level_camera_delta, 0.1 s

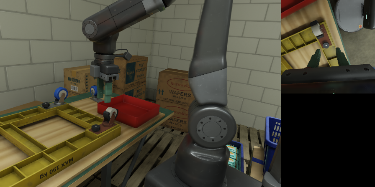R -112 219 619, 1 100 0, 63 0 -78, 42. Base. Camera 413, 3 30 95, 100 -8 0

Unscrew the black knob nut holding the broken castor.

R480528495499509501500 B500500500
